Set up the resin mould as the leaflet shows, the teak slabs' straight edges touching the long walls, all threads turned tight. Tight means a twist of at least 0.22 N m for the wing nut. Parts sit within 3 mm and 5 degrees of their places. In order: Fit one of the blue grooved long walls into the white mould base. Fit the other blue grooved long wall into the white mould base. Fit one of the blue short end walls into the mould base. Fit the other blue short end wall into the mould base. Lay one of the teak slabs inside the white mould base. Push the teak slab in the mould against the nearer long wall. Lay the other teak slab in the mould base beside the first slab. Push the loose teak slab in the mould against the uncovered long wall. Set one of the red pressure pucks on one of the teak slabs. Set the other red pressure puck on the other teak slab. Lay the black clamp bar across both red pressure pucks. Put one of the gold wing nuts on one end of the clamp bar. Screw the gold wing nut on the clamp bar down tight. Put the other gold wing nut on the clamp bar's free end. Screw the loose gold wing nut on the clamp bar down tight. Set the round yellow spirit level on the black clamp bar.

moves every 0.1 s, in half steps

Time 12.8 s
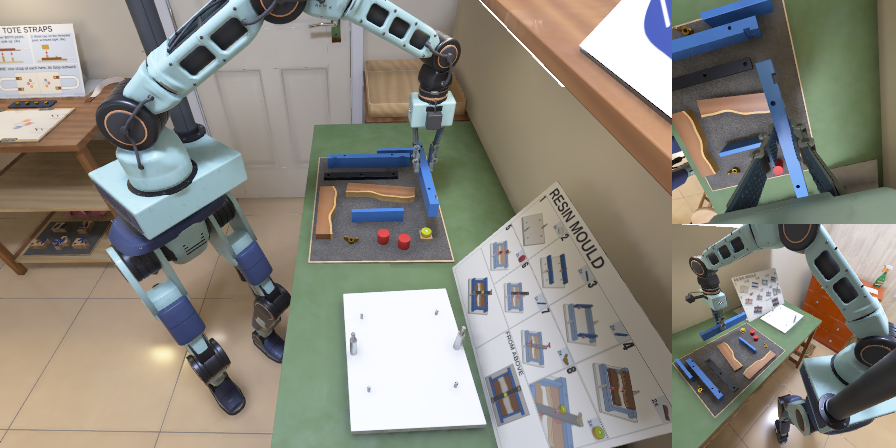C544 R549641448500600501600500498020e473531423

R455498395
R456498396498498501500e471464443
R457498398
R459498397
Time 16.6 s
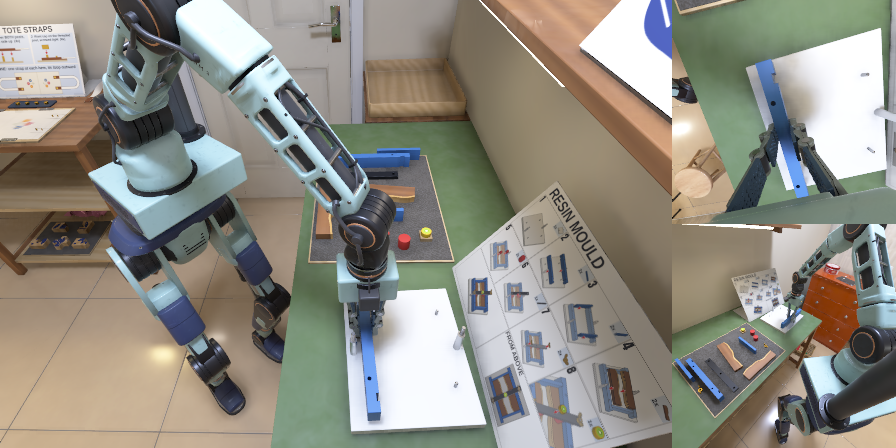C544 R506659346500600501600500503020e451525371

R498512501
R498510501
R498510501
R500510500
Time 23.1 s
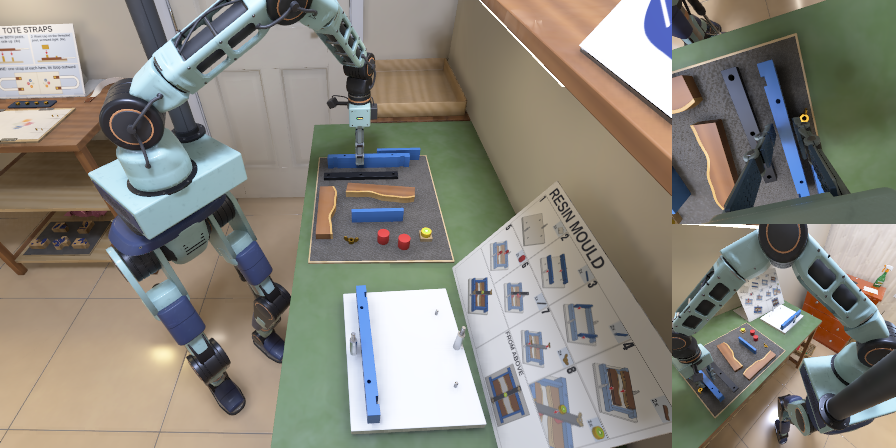C544 R511664499500600500503500600032e474538443

hold
hold
hold
hold
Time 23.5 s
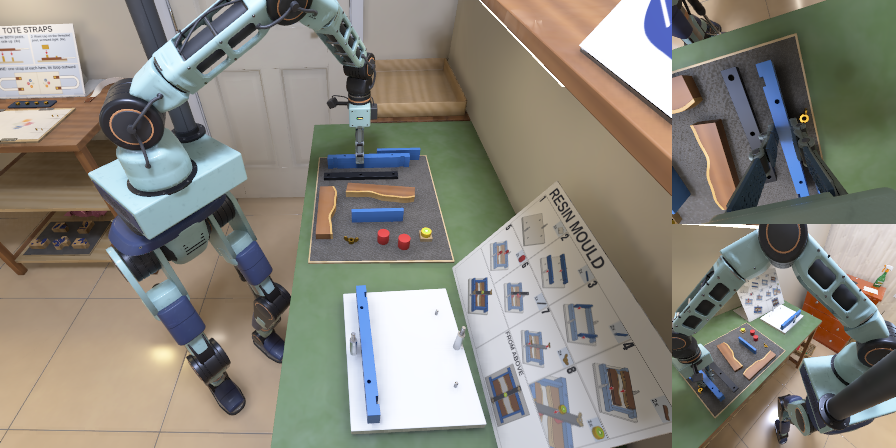C544 R511664499500600500503500600020e474538443

hold
hold
hold
R500476500
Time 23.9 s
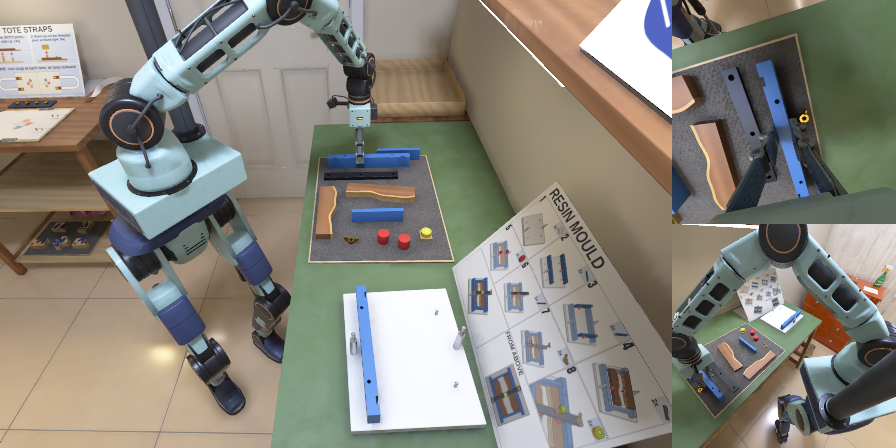C544 R511664499500600500503500600020e474538443

R500448500
R502418495499502498500
R501404486499504498500
R508408461500510500500e473448456
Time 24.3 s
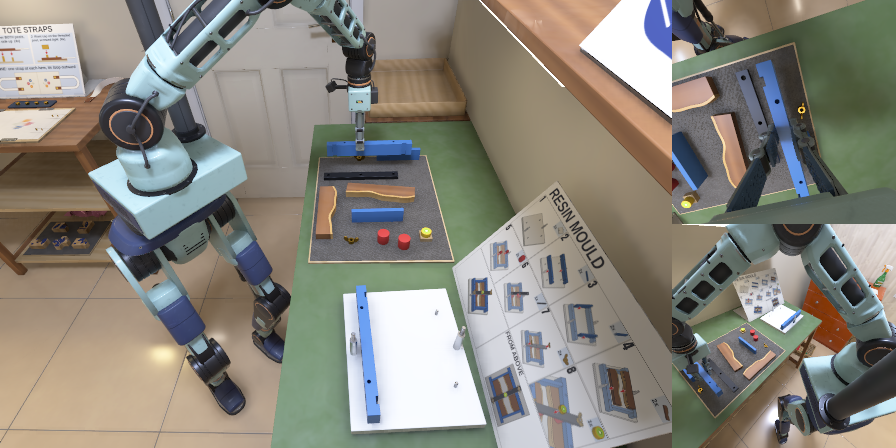C544 R511649498501600500505500600020e468528439

R515430432501518502500
R519460411501526502500
R521484399498530501500
R523496393498530501500
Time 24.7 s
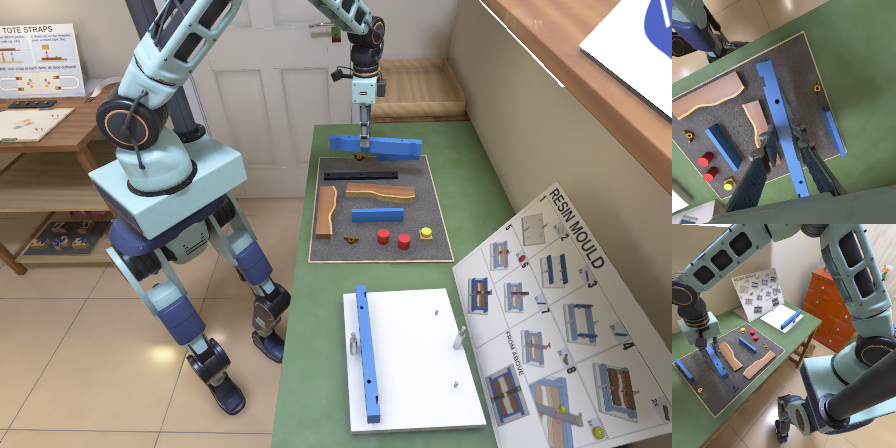C544 R514639483500600501519499598020e464520427

R523500393500530500500
R522498392499530498500
R522498392497530499500
R524498395498530501500
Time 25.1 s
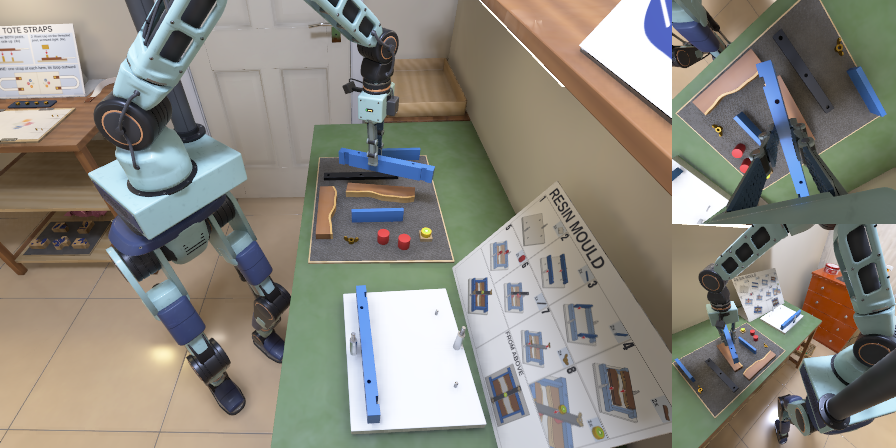C544 R520639457500600500543500590020e461516417

R522500392498530501500e493498451
R521500394499530498500e492498452
R520498393499530498500e493498458
R522498396500530500500e495500462
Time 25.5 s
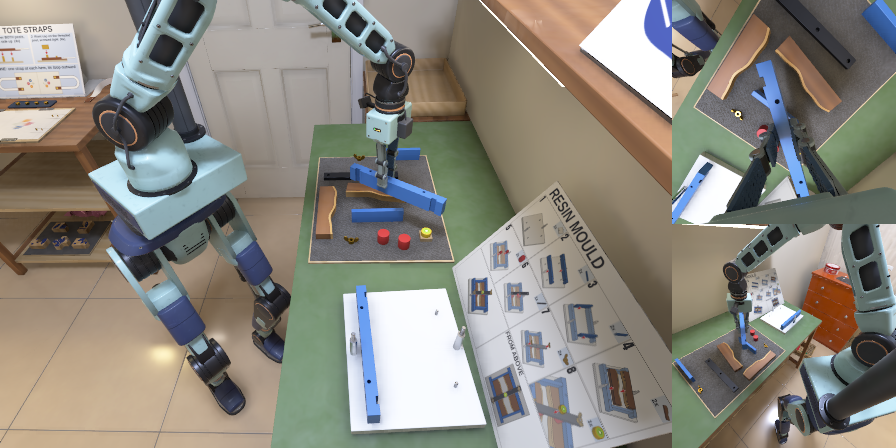C544 R524639434500600500563500578020e460516407

R523498393500530500500
R522500392499530498500
R521498394499530498500
R521498394497530499500
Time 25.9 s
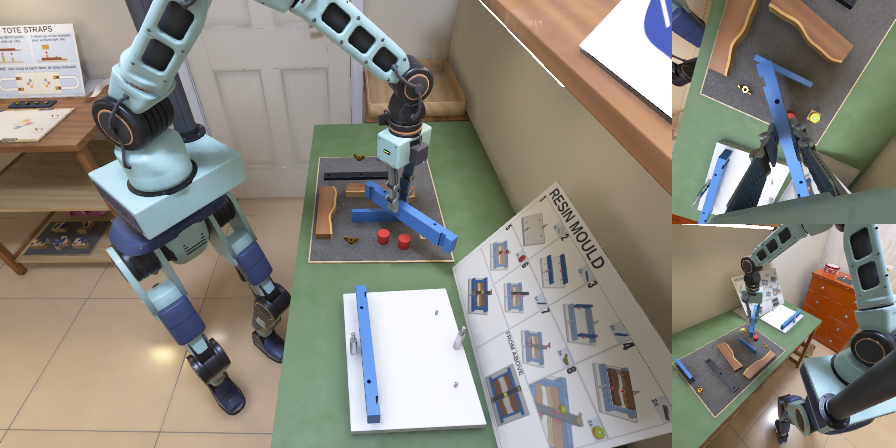C544 R530639411500600500579500561020e459517398

R522500396497530499500
R524500395499530498500
R521498394500530500500
R521498394499530498500
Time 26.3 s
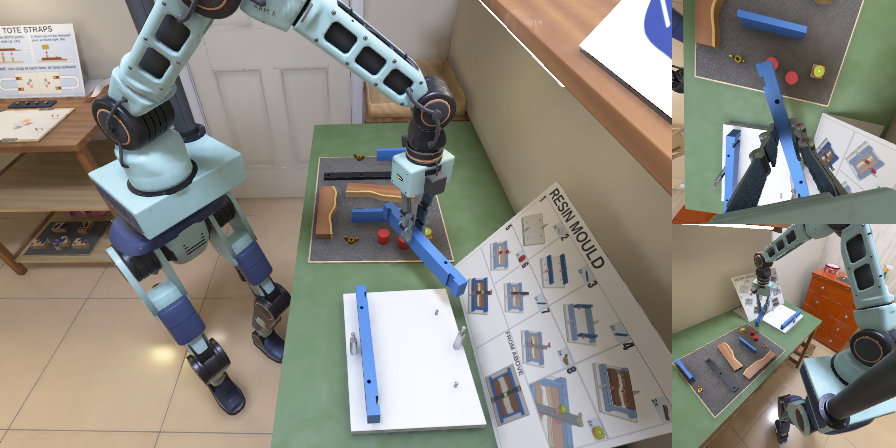C544 R535639388500600500591500541020e461522391

R522500396499530498500
R522498396499530498500
R520498393497530499500
R521504394497528499500
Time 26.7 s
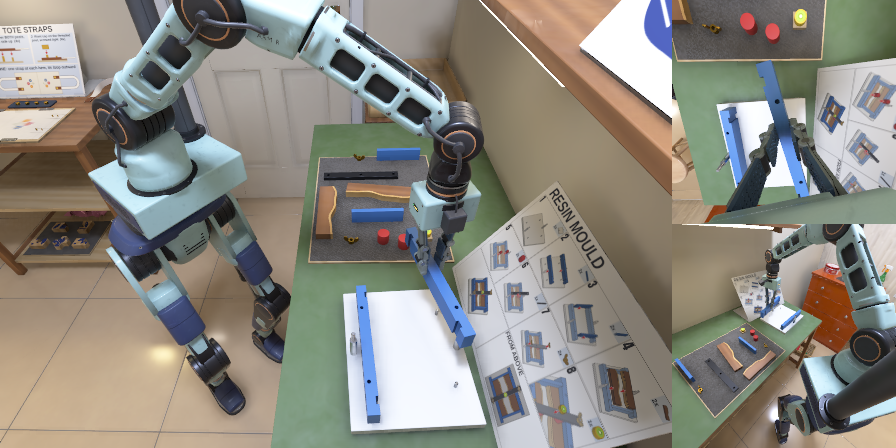C544 R540639365500600500598500519020e463529383

R521516401499528498500
R515546425499522498500e522560461
R509570451497514499500
R504566479
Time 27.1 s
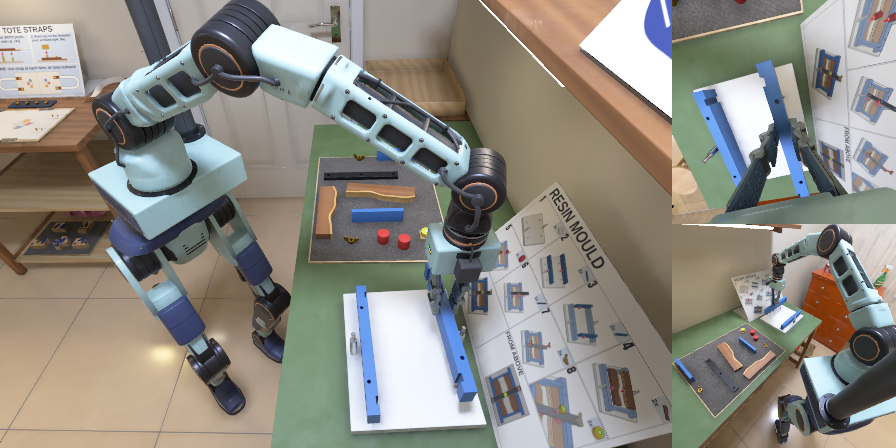C544 R543649348500600500600500503020e468542375

R503544496
R500522500499500498500
R500508500
hold
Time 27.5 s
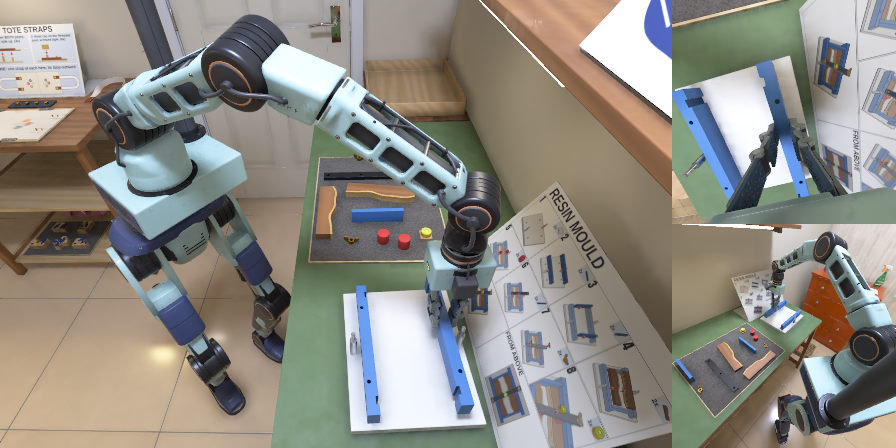C544 R543655347500600500600500503020e469545374

R499500503
hold
hold
hold
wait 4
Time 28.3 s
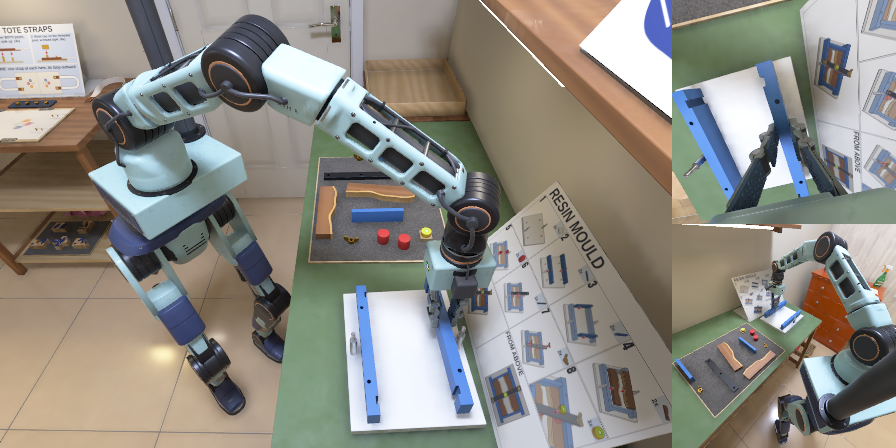C544 R543655348500600500600500503020e469545374

R502500499501500502500
R502502499
R504504500
R504504500
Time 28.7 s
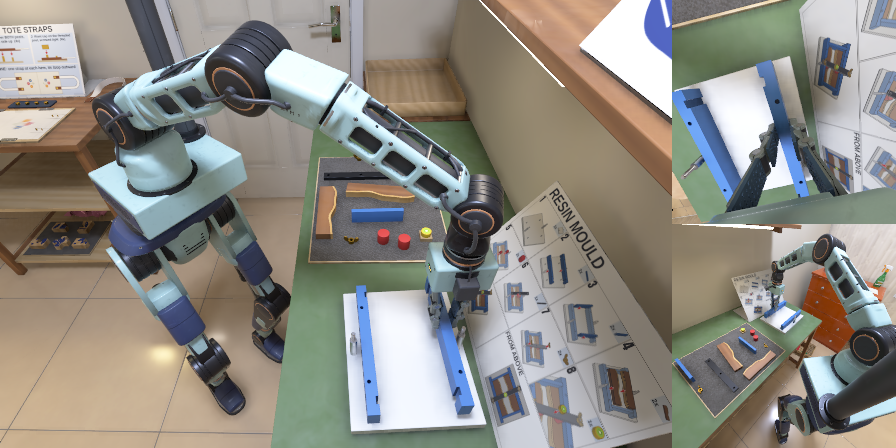C544 R544656347500600500600500503020e470547374

R502506499
R502508499
R500510500
R500510500
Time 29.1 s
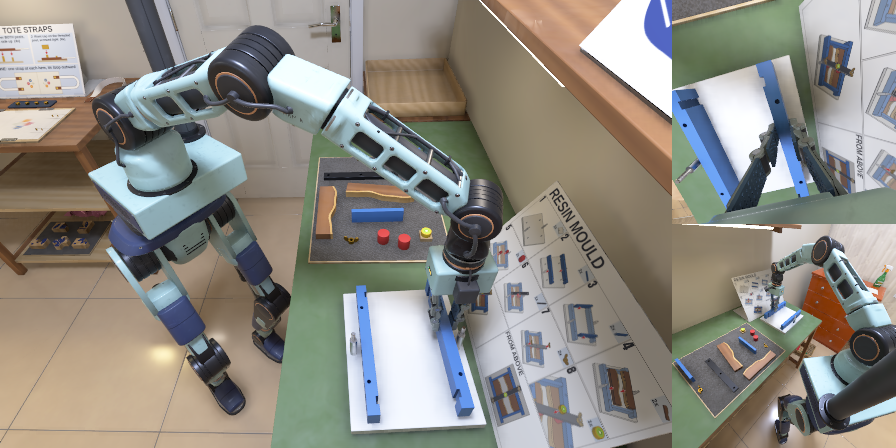C544 R544658347500600500600500503020e470548374

R500510500
R500508500
R500508500
R500508500
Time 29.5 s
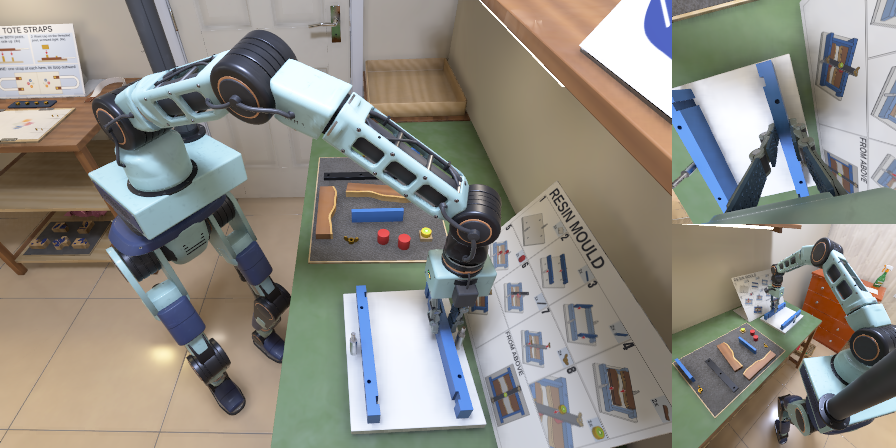C544 R544660347500600500600500503020e471549374

R500508500
hold
hold
R500498500
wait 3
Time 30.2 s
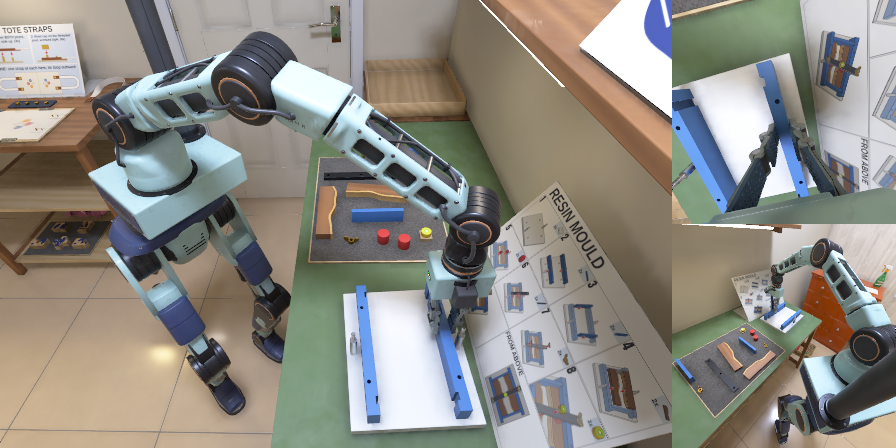C544 R544661347500600500600500503020e471550374

R500500500500500500513
hold
hold
hold
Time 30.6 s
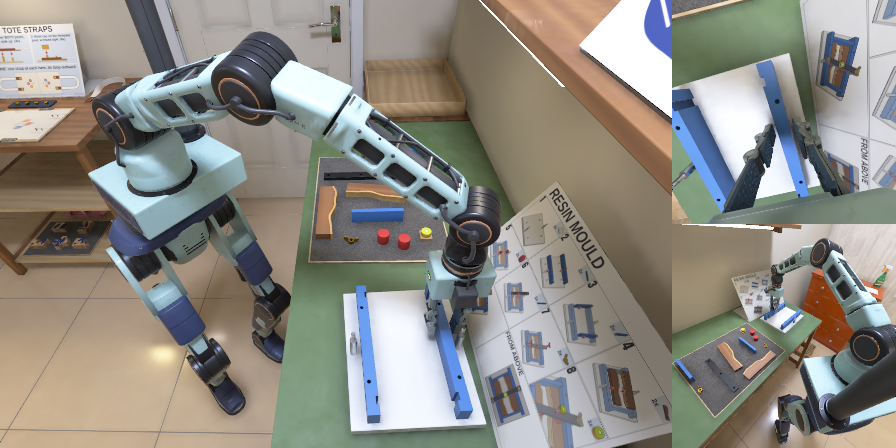C544 R544661347500600500600500503033e471550374

R500492500
R500472500
R498450508500498500500
R494430526500488500500
